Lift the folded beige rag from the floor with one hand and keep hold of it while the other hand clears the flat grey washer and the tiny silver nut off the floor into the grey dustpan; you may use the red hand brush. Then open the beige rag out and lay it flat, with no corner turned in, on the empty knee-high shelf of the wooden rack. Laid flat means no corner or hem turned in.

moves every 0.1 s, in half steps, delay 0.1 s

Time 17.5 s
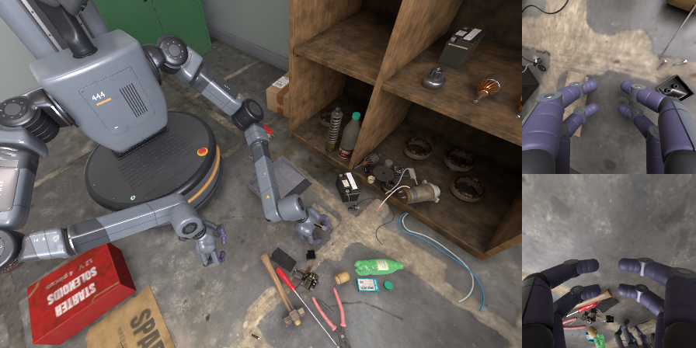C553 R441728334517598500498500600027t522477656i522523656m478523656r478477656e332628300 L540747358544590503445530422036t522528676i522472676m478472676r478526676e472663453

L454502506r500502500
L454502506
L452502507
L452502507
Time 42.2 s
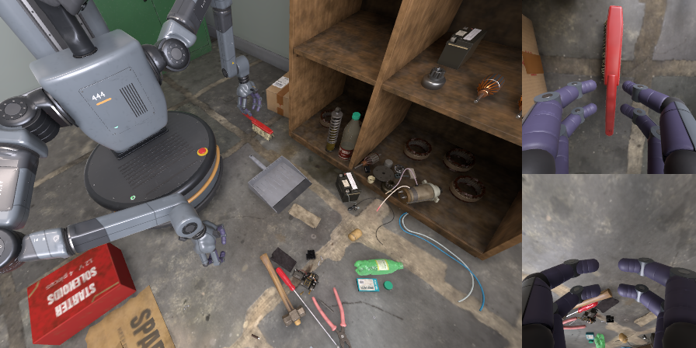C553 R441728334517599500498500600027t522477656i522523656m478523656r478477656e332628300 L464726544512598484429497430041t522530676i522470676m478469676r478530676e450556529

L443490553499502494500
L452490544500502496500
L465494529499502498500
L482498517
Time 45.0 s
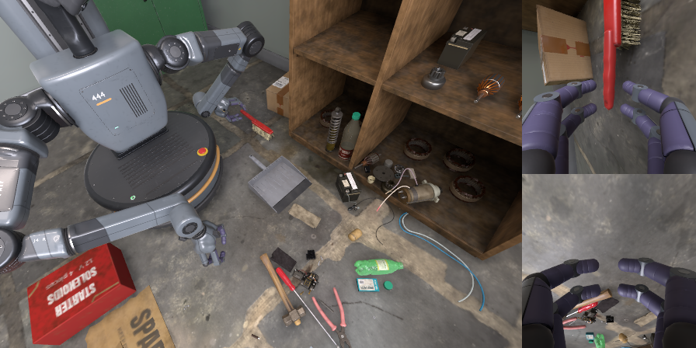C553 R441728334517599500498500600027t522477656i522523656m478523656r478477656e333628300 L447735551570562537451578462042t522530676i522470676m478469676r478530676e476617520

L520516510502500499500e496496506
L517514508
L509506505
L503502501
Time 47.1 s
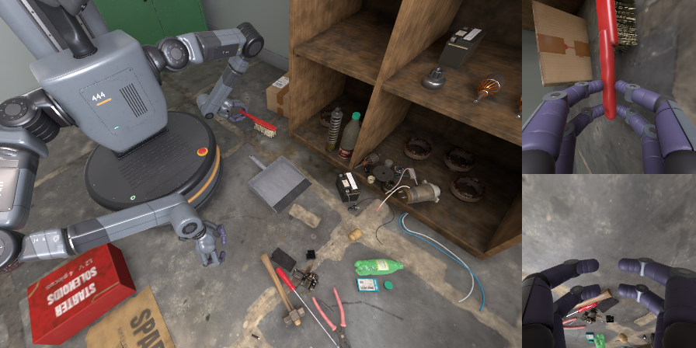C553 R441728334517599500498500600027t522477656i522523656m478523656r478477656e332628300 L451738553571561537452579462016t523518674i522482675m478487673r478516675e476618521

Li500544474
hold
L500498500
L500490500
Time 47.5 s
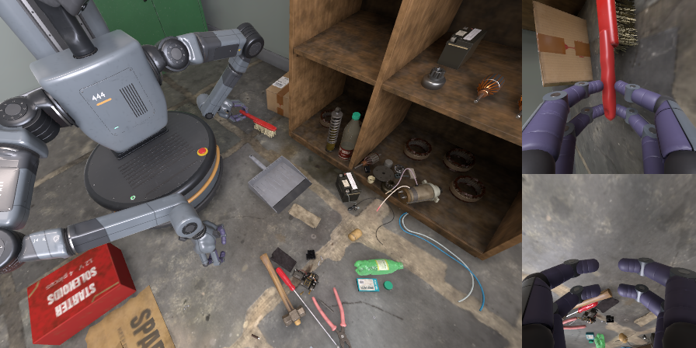C553 R441728334517599500498500600027t522477656i522523656m478523656r478477656e332628300 L451738553571560537452579461016t523517673i522482675m478487673r478516674e476618521

L500480500
L500474500
L502470499
L505464496t499474487r500461476
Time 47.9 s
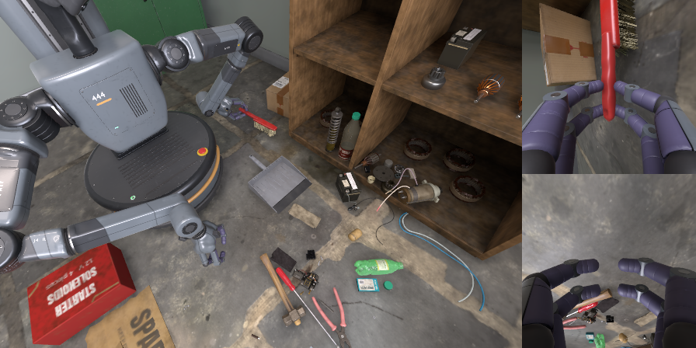C553 R441728334517599500498500600027t522477656i522523656m478523656r478477656e332628300 L451734553570561537452579462015t522516673i522482675m478488673r478513673e475613523

Re500498500 L506458493r500463477e491440518
L506458495i500546471r500466479e494446511
L506464495t500476488i500547470m500531482r500469481e496452506
L505480496r500471483e497474504
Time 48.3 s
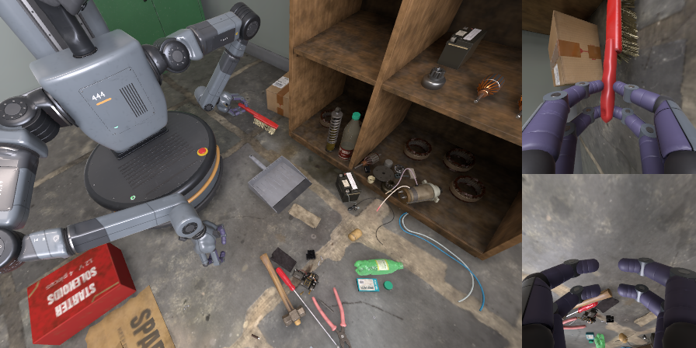C553 R441728334517599500498500600027t522477656i522523656m478523656r478477656e333628300 L452725552570561537452579462013t522515672i522482675m478491672r478506671e473601526

Lm500528483r500473484e500494500
hold
hold
L500488496
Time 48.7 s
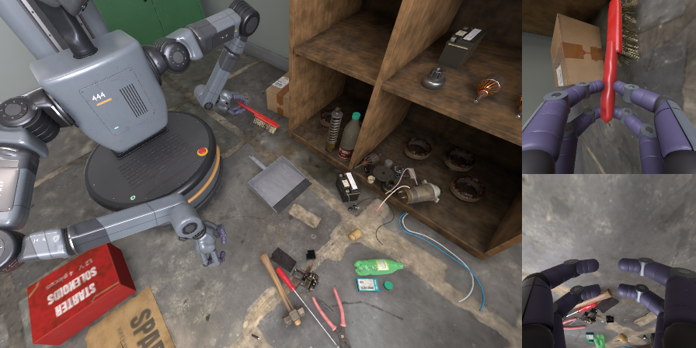C553 R441728334517599500498500600027t522477656i522523656m478523656r478477656e332628300 L453723551570561537451579462013t523515672i522483675m478492672r478506670e473598527

L500476491i500547469r500474485
L500472491
L499472489t499475487i500547468m500526485r500476486
L499474489m500523487r500478487
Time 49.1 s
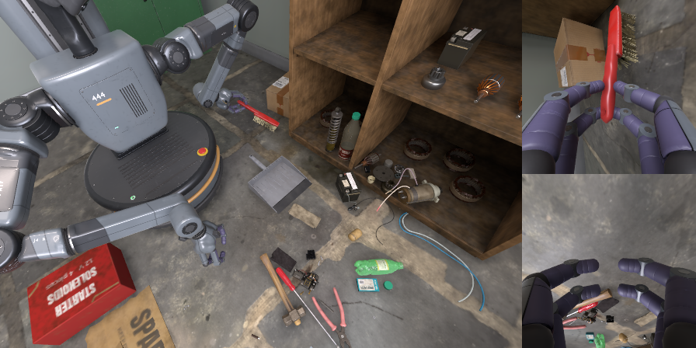C553 R441728334517599500498500600027t522477656i522523656m478523656r478477656e332628300 L453719550570561537451579462013t523515673i522484675m478495670r478503670e472593527

L498478492t499474486i500545469r500480488
L500486496t500475487i500544470m500528481r500474482
hold
hold
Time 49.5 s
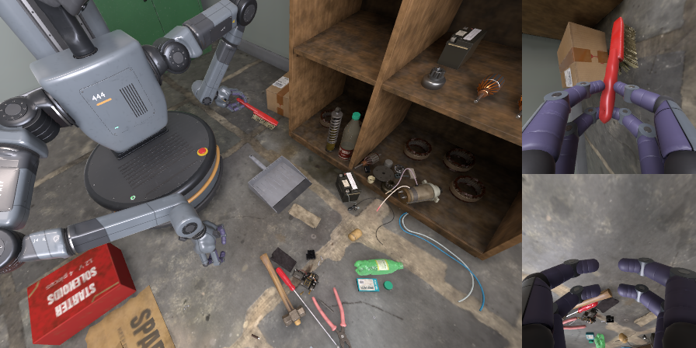C553 R441728334517599500498500600027t522477656i522523656m478523656r478477656e332628300 L453715548570561538451579462012t521515673i522484675m478494671r478502669e471588527

hold
L491512504494498492500i500542474
L483526510489496485500
L476540515484496481500
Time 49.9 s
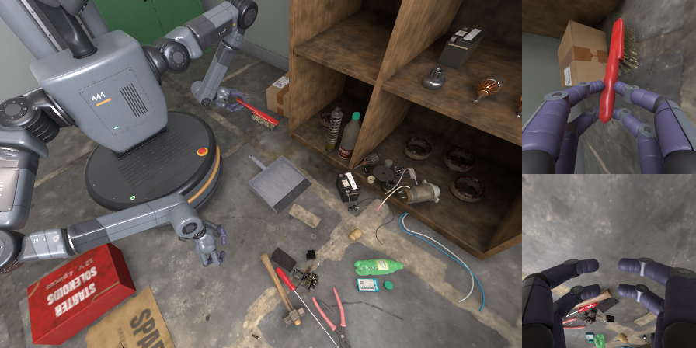C553 R441728334517599500498500600027t522477656i522523656m478523656r478477656e332628300 L451717549571560537454579460012t522515673i522484675m478494671r478502669e472591527

L471548518481496478500
L471558518477498475500e492632484
L473560517477498473500e472622491
L471562518477496475500e457610498
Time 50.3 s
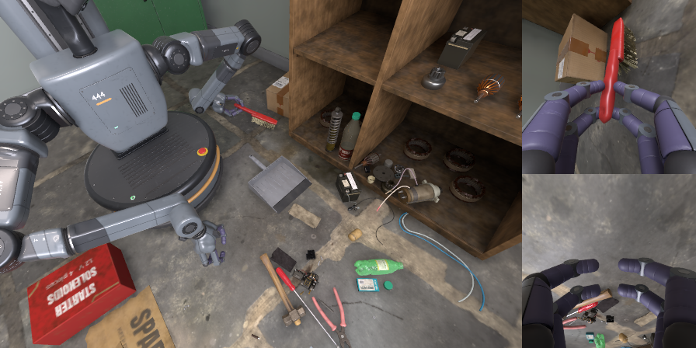C553 R441728334517599500498500600027t522477656i522523656m478523656r478477656e333628300 L446727552580552529469579447012t522515673i522484675m478494671r478502669e473617524

L477556513479496479500e456584501
L485538511484498485500e464552503
L490526507491500491500e473532504
L495512503496500495500
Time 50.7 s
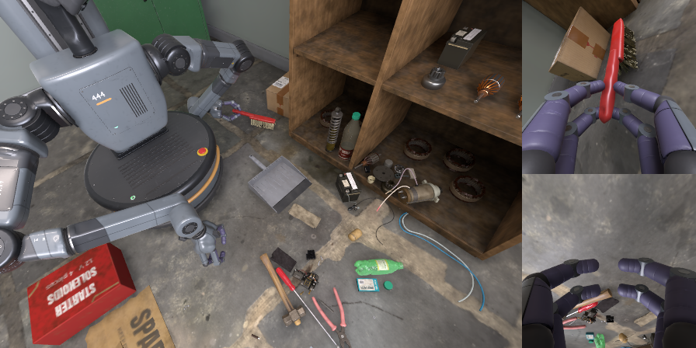C553 R441728334517599500498500600027t522477656i522523656m478523656r478477656e333628300 L442738555587543524481574436012t522515673i522484675m478493671r478502669e464636524

L498504501
hold
hold
L502500499r500474483
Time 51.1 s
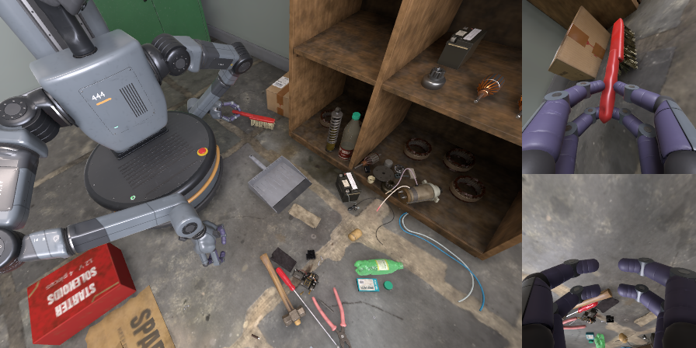C553 R441728334517599500498500600027t522477656i522523656m478523656r478477656e333628300 L441739555587543523482573435012t522515673i522484675m478494671r478502669e462638524

Lt500482492i500532482m500520488r500484490
Lt500499499i500509494m500497499r500507501
Lt500513502i500489500m500479504r500525506
Lt501516503i500485501m500475505r500528507
Lt501515503i500482503m500476505r500528506
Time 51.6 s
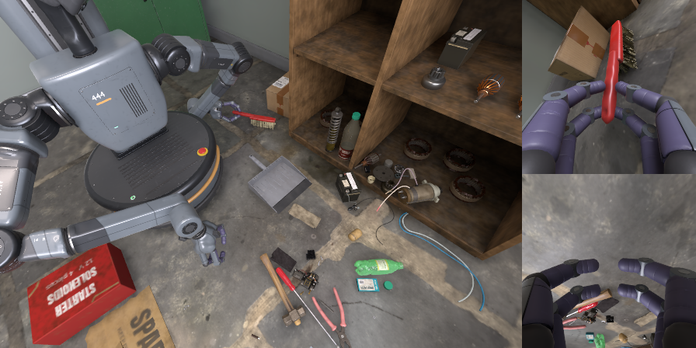C553 R441728334517599500498500600027t522477656i522523656m478523656r478477656e333628300 L442739555587543523482573435020t522522674i522482673m478485672r478514672e462638524

Lt500506502i500491502m500489502r500512502
Lm500497501r500503501
Lt500499500
Lm500501500r500498500
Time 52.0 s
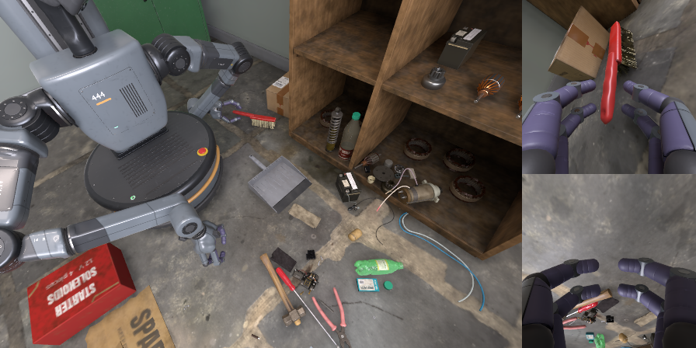C553 R441728334517599500498500600027t522477656i522523656m478523656r478477656e333628300 L442739555587543523482573435044t522532676i522469676m478469676r478532676e462638524

hold
hold
L500498500496496506500e506478508
L502498499493494514500
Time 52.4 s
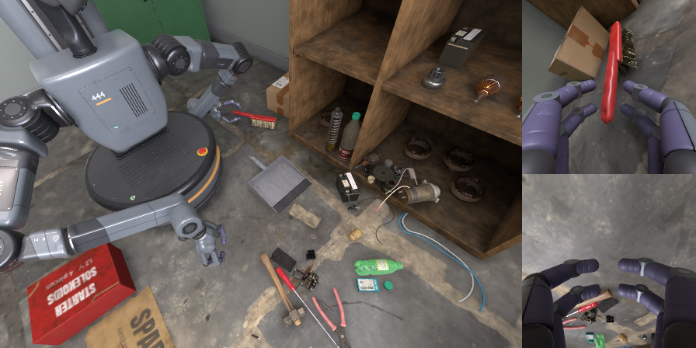C553 R441728334517599500498500600027t522477656i522523656m478523656r478477656e333628300 L441739555587543524481573434043t522531676i522469676m478469676r478531676e462638524

L505496502491494524500
L506496499488492530500
L506494499486490531500
L504496500486490531500
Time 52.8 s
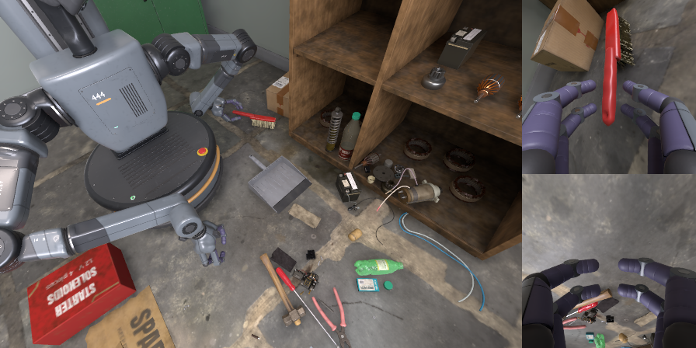C553 R441728334517599500498500600027t522477656i522523656m478523656r478477656e333628300 L442739555576561524473563427043t522531676i522469676m478469676r478531676e467626526

L505496502487490533500
L507496501487490533500
L508496498487490533500
L506496499487490533500
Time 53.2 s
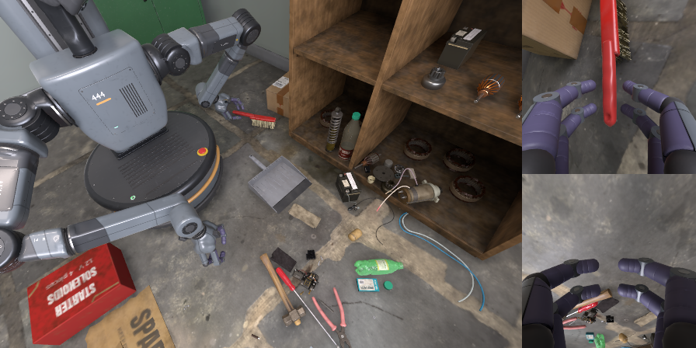C553 R441728334517599500498500600027t522477656i522523656m478523656r478477656e333628300 L443739555557579523466548419043t522531676i522469676m478469676r478531676e473607526

L507496501487490533500
L508498503487488533500
L507498501487488533500
L507498501486490531500
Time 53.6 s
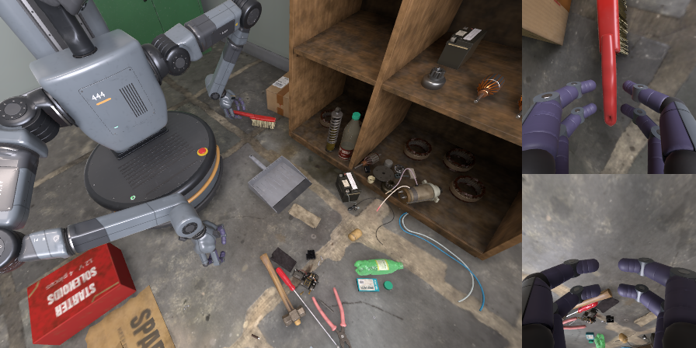C553 R441728334517599500498500600027t522477656i522523656m478523656r478477656e333628300 L443739555534592518464530412043t522531676i522469676m478469676r478531676e476589523

L507498501484490532500
L509498500485490534500
L510498502487490533500
L507498501488490530500
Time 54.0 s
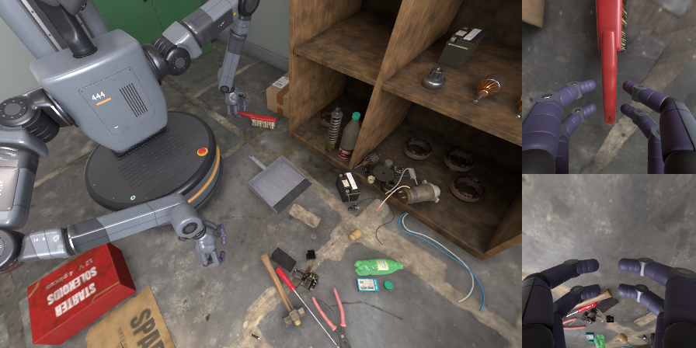C553 R441728334517599500498500600027t522477656i522523656m478523656r478477656e333628300 L444739555510599508466511407043t522531676i522469676m478469676r478531676e475577520

L504498503490492522500
L503498501494496516500
L503500501
L501500502
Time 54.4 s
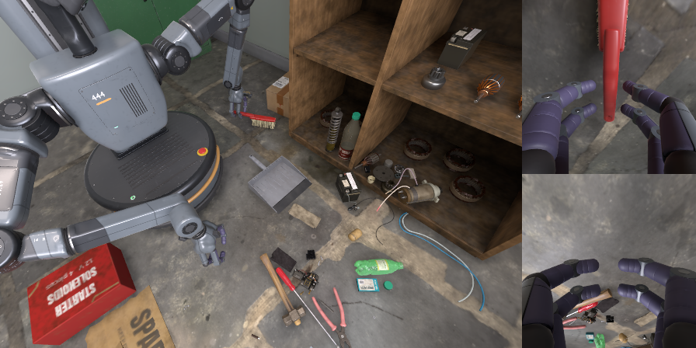C553 R441728334517599500498500600027t522477656i522523656m478523656r478477656e333628300 L445739555494600502469500405043t522531676i522469676m478469676r478531676e473572521

hold
hold
L499498498t500495500i500505500m500504500r500495500
L498498496m500505500
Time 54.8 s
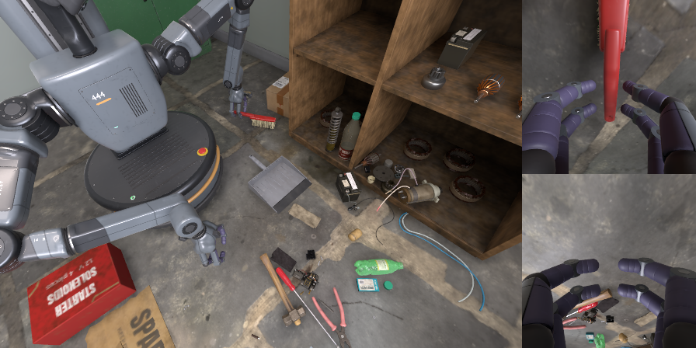C553 R441728334517599500498500600027t522477656i522523656m478523656r478477656e333628300 L445739555494600502469500405043t522531676i522469676m478469676r478531676e473572521

Lt500495500i500505500m500505500r500495500
Lt500495500i500505500m500505500r500495500
Lt500495500i500505500m500505500r500495500
Lt500495500i500505500m500505500r500495500
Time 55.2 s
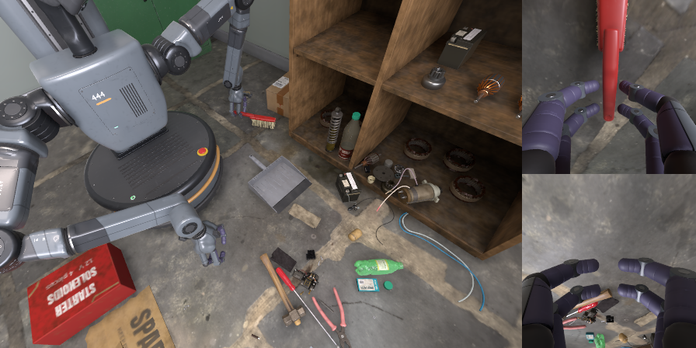C553 R441728334517599500498500600027t522477656i522523656m478523656r478477656e333628300 L444738555494600502469500405030t522524676i522475676m478475676r478524676e473572521

Lt500495500i500505500m500505500r500495500
Lt500495500i500505500m500505500r500495500
Lt500495500i500505500m500505500r500495500
Lt500500499i500501500m500501500r500498500
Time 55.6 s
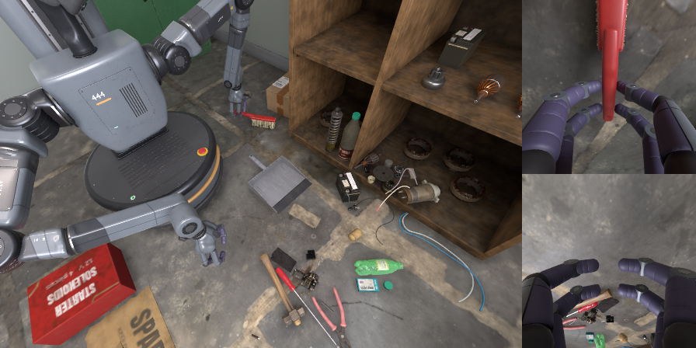C553 R441728334517599500498500600027t522477656i522523656m478523656r478477656e333628300 L444738555494600502469500405020t522519676i522480676m478480676r478519676e473572521

Lt500487495i500518493m500518493r500482493
Lt500475488i500535482m500535482r500466482
Lt500466481i500546471m500546471r500454471
hold
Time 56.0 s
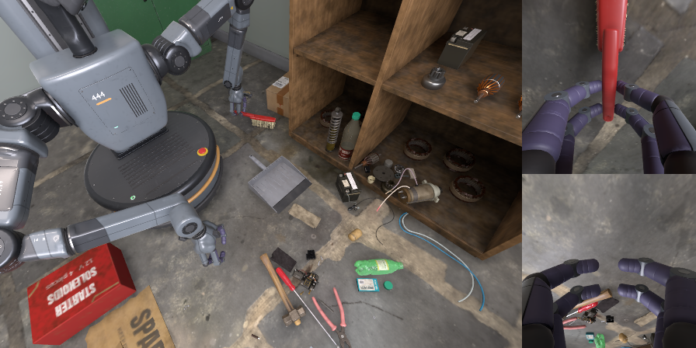C553 R441728334517599500498500600027t522477656i522523656m478523656r478477656e333628300 L444738555494600502469500405016t522517676i522482676m478482676r478517676e473572521

L500496500m500545473r500456473
L501478497500504500500t500469483
L505460496500508500500
L508448494499516498500
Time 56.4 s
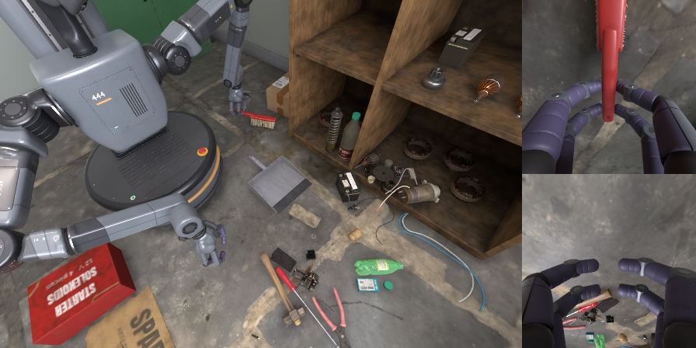C553 R441728334517599500498500600027t522477656i522523656m478523656r478477656e333628300 L444735554493600503467500406015t522516675i522482675m478482675r478516675e472570520

L512446492496524495500
L516456492495528494500
L516470492494530492500
L517476494493532490500
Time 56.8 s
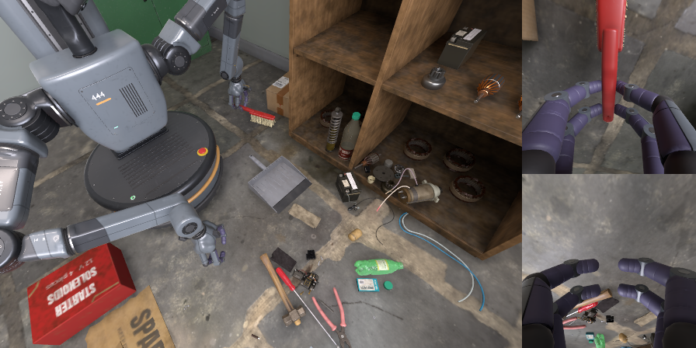C553 R441728334517599500498500600027t522477656i522523656m478523656r478477656e333628300 L448725553496600502450499414015t522516675i522482675m478482675r478516675e470559516

L518474496493532490500
L520474495494530492500
L517478494494528492500
L514482496494522492500
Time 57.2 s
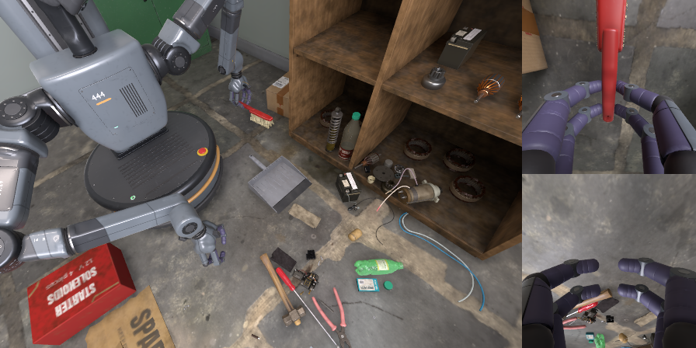C553 R441728334517599500498500600027t522477656i522523656m478523656r478477656e333628300 L452720551501600498431500428015t522516675i522482675m478482675r478516675e469555514

L510486498495516494500
L504492498496508497500
hold
L500500500496500497500
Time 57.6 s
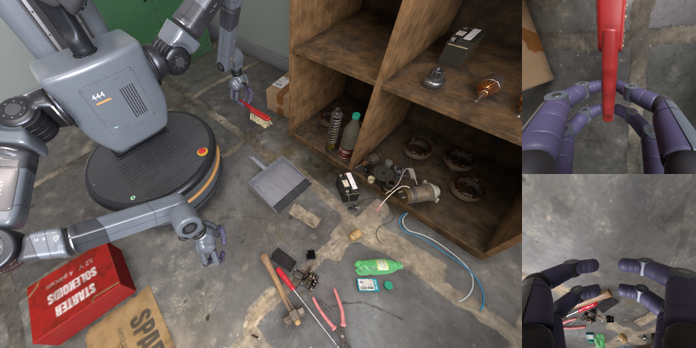C553 R441728334517599500498500600027t522477656i522523656m478523656r478477656e333628300 L454718551504600496424500435015t522516675i522482675m478482675r478516675e468553512

hold
hold
L517500483497502499500
L536504463497504499500
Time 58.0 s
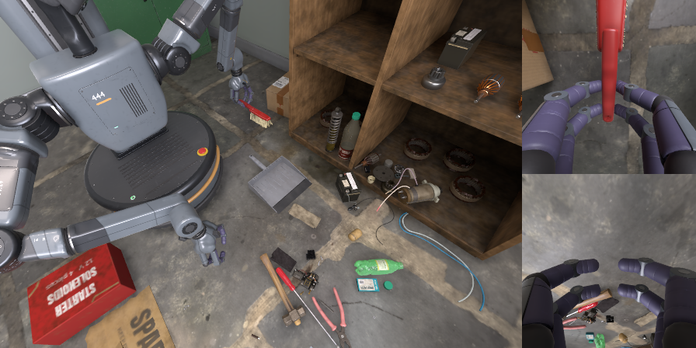C553 R441728334517599500498500600027t522477656i522523656m478523656r478477656e333628300 L454718551504600495424500436015t522516675i522482675m478482675r478516675e469553513

L553506444498504501500
L565508432498506501500
L571506425497508499500
L572502422497510499500
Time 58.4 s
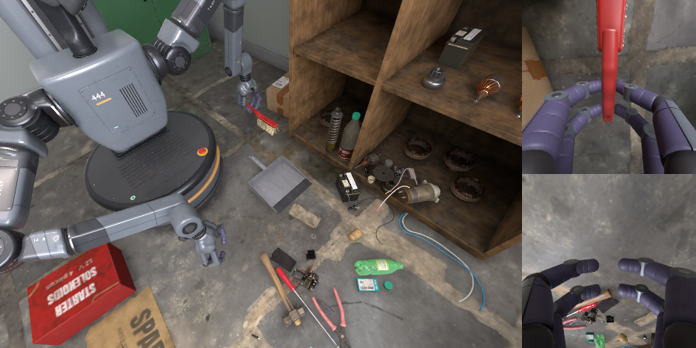C553 R441728334517599500498500600027t522477656i522523656m478523656r478477656e333628300 L467720538503600494421498439015t522516675i522482675m478482675r478516675e468550511

L571500421498510501500
L571498421497510499500e510492478
L571494421499510498500e507494481
L566492419499510498500e495496503
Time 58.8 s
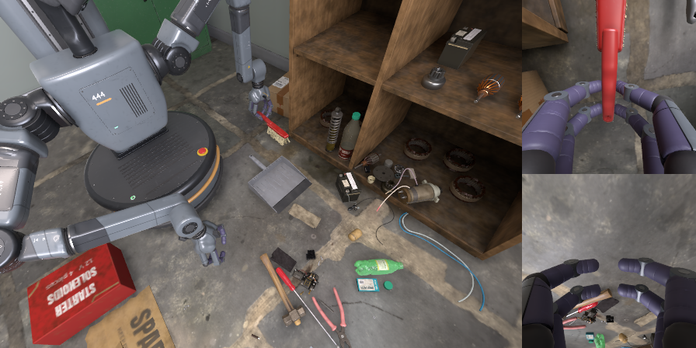C553 R441728334517599500498500600027t522477656i522523656m478523656r478477656e333628300 L483720520501600494416498445015t522516675i522482675m478482675r478516675e468548507

L567490416499510498500e490498511
L565488417499510498500
L563484418499508498500
L563480418498508496500
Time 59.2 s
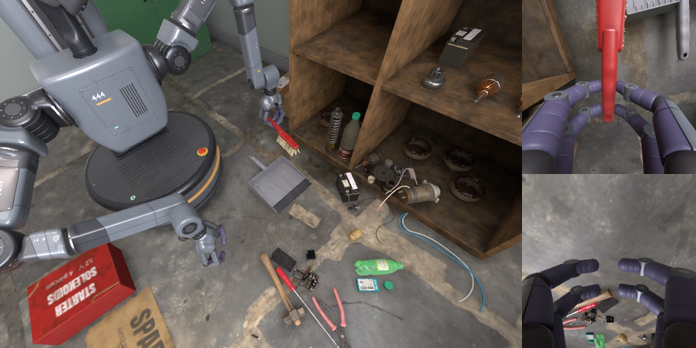C553 R441728334517599500498500600027t522477656i522523656m478523656r478477656e333628300 L498718502501600495412498452015t522516675i522482675m478482675r478516675e467547508

L562478416498508496500
L559478413498508496500
L553484409498508496500e519518493
L545492406499510498500e526528494
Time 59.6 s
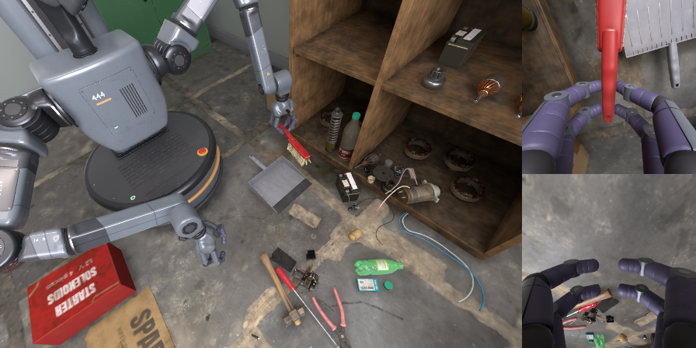C553 R441728334517599500498500600027t522477656i522523656m478523656r478477656e333628300 L512713483502600496410500457015t522516675i522482675m478482675r478516675e468550510

L539500403499510498500
L537506399499508498500
L533508401499510498500
L533506401497510499500
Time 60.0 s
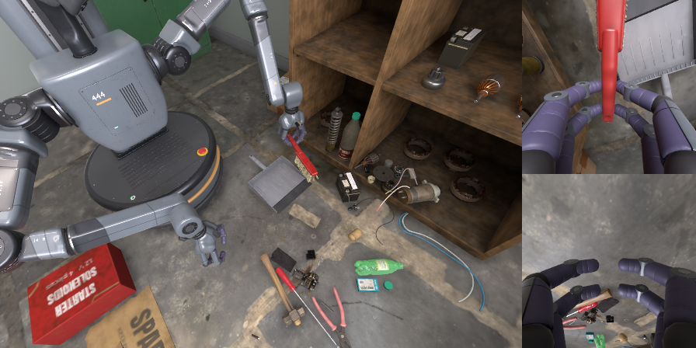C553 R441728334517599500498500600027t522477656i522523656m478523656r478477656e333628300 L520714461501600498407500464015t522516675i522482675m478482675r478516675e475559509

L533506401497510499500e534586506
L531508406499510498500e529600511
L522504434e518582509
L514500463496502497500e507548506
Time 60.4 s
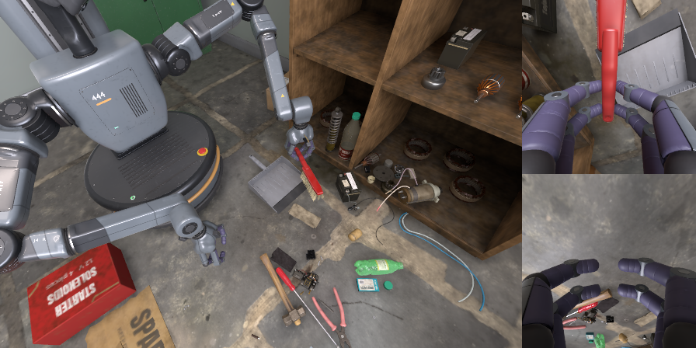C553 R441728334517599500498500600027t522477656i522523656m478523656r478477656e333628300 L527716440501600499404500471015t522516675i522482675m478482675r478516675e482579512

L509498476495502498500e504532503
L507500477e501536506
L507500477496502497500e502544504
L507500477497504499500i500546471r500457474e493568514
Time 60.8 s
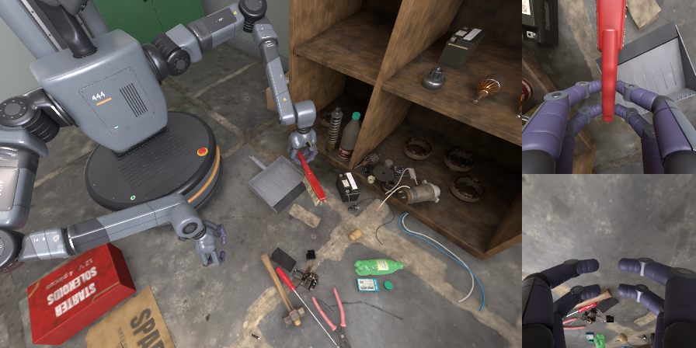C553 R441728334517599500498500600027t522477656i522523656m478523656r478477656e333628300 L529716435501600498404500472015t522516675i522482675m478482675r478516675e483590515

L507500477e483606525
L509500481e475614518
L510502489499500498500e473610513
L512502479e485588492
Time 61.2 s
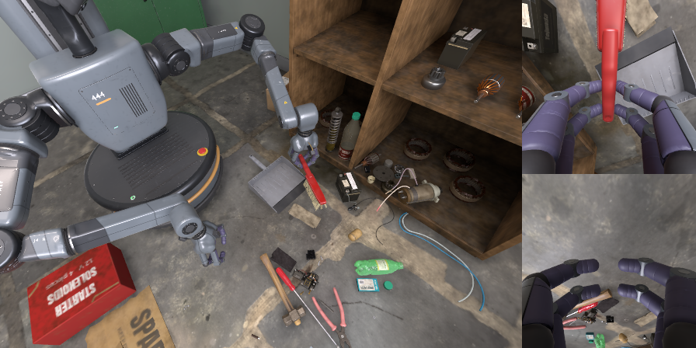C553 R440728334517599500498500600027t522477656i522523656m478523656r478477656e333628300 L530717431500600498404500473015t522516675i522482675m478482675r478516675e479610519

L511500462499502498500e491588476
L512504450499504498500e494594459
L514506445
L515504442499502498500
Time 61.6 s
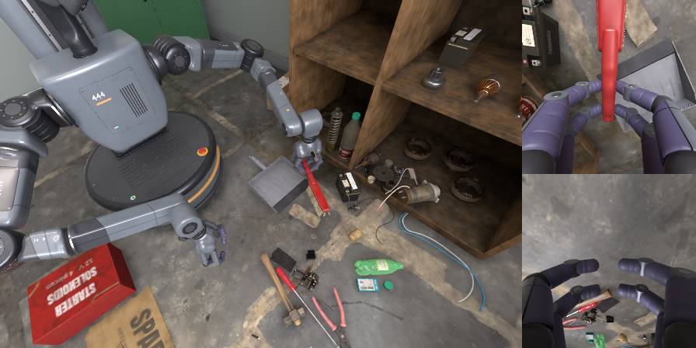C553 R441728334517599500498500600027t522477656i522523656m478523656r478477656e333628300 L533718422500600499403500476015t522516675i522482675m478482675r478516675e476631515

L515506429
L518510415
L518512406499500498500
L519510399
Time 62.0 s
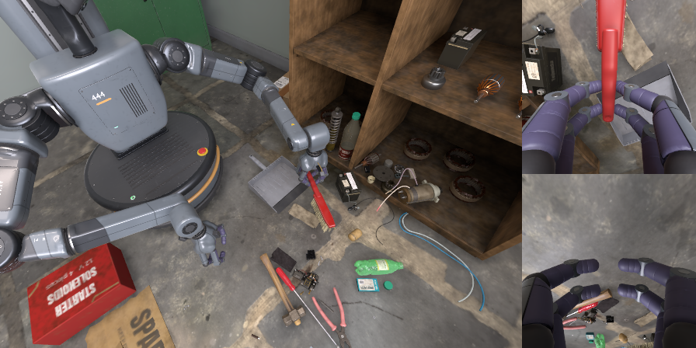C553 R441728334517599500498500600027t522477656i522523656m478523656r478477656e333628300 L537720405500600500403500476015t522516675i522482675m478482675r478516675e478645499

L517510395499500498500
L518512397
L518514397499500498500
L518514397499498498500
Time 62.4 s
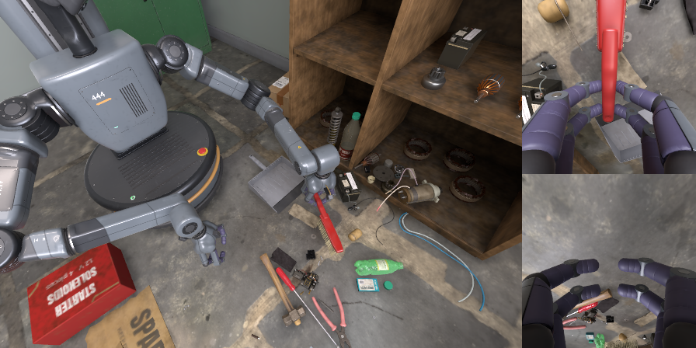C553 R441728334517599500498500600027t522477656i522523656m478523656r478477656e333628300 L541723382500600502403500476015t522516675i522482675m478482675r478516675e480654474

L518518401502498499500
L519524407504498500500e502476376
L516522424502496499500e500468392
L512516446501498497500e493474419
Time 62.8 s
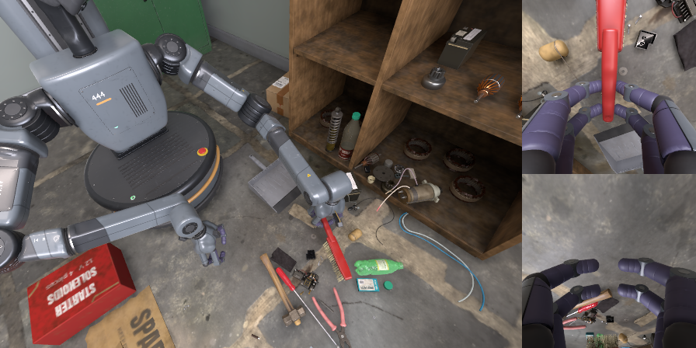C553 R441728334517599500498500600027t522477656i522523656m478523656r478477656e333628300 L545727361498600507403500475015t522516675i522482675m478482675r478516675e481651445

L509510472e497488455
L503506492e501500493
Le503504507
hold
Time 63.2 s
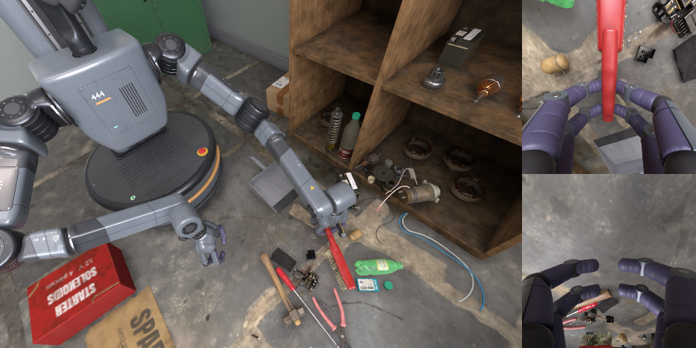C553 R441728334517599500498500600027t522477656i522523656m478523656r478477656e333627300 L546729355498600508403501475015t522516675i522482675m478482675r478516675e479646432

hold
hold
L500508500498498501500
L500520500
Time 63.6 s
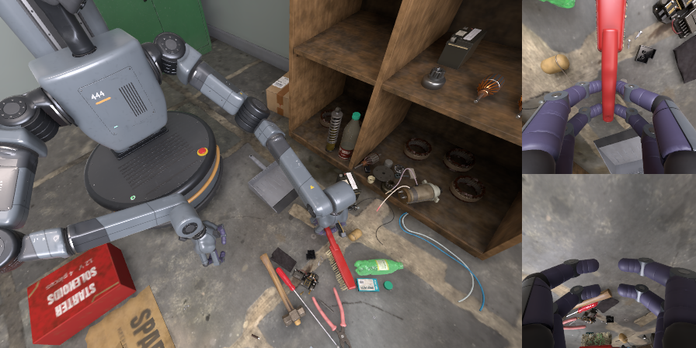C553 R441728334517599500498500600027t522477656i522523656m478523656r478477656e333627300 L547729356499600508403501474015t522516675i522482675m478482675r478516675e479647433

L500524500
L500522500
L501520497e499506489
L502518499e499504489
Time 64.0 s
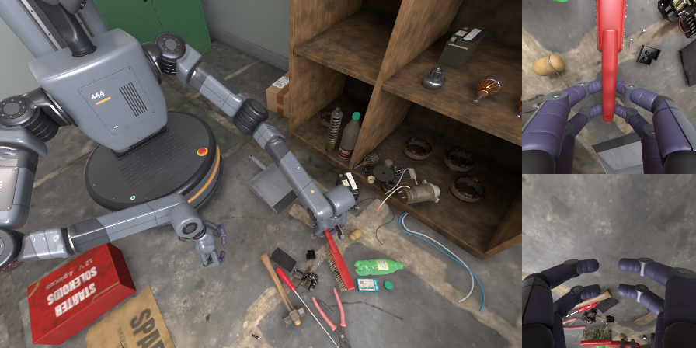C553 R441728334517599500498500600027t522477656i522523656m478523656r478477656e333627300 L546735356498600508404500474015t522516675i522482675m478482675r478516675e478647430

L500510500e503504496
Le504504505
hold
hold
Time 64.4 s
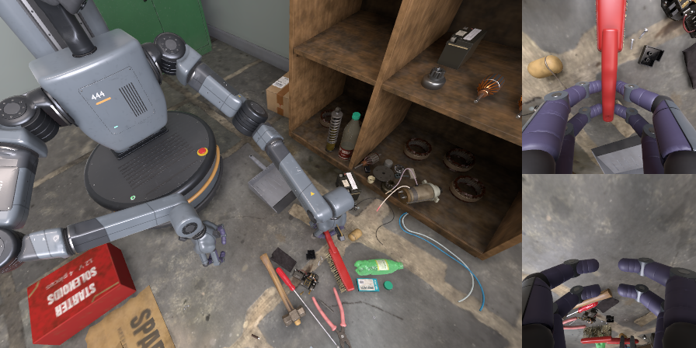C553 R441728334517599500498500600027t522477656i522523656m478523656r478477656e333627300 L546737356498600508404500474015t522516675i522482675m478482675r478516675e477647429

Lt500470484m500522490r500480491
L500498500500500500500m500492499r500508499
Li500546470m500492498r500508498
Lm500492498r500508498
Lm500489500r500511500
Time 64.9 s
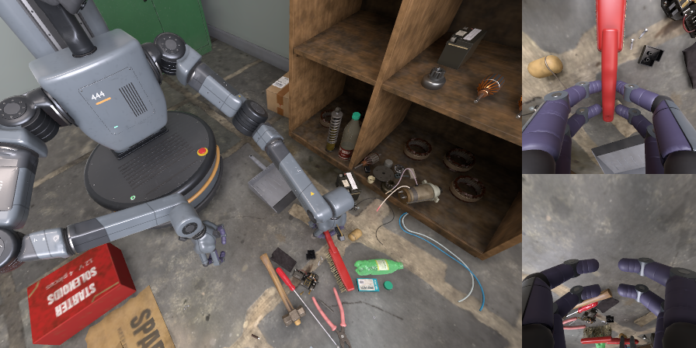C553 R441728334517599500498500600027t522477656i522523656m478523656r478477656e333627300 L546737356498600508404500474015t523516675i522482675m478477674r478522674e477647429

Lm500488502r500512502
Lm500491502r500509502
hold
hold
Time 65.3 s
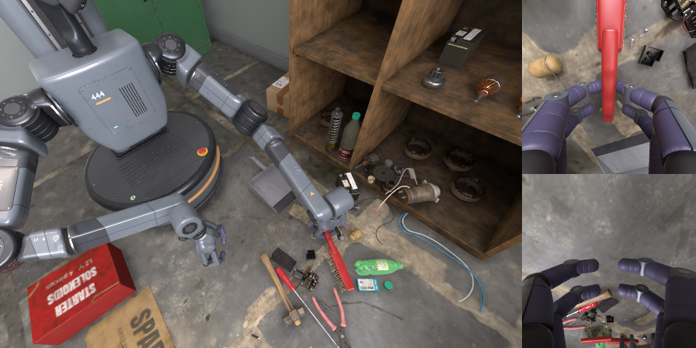C553 R441728334517599500498500600027t522477656i522523656m478523656r478477656e333627300 L546737356498600508404500474015t523516675i522482675m478465675r478533675e477647429

L502494490493498499500
L502492481483498497500
L503490472475498494500
L503488463470496492500
